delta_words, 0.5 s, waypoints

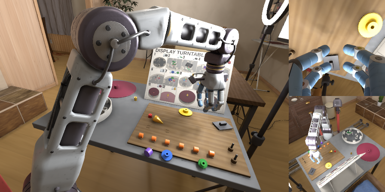R 271 303 497, 9 100 2, -13 -1 99, 23, tips 18 -20 146, 18 19 146, -18 19 146, -18 -19 146. Base. Camera 1168, 2 48 88, 100 -5 0

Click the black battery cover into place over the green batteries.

R right 99 down 43 near 6 ccw 5 tipright 2 close 1t500500500i500500500m500500500r500500500 B500499500
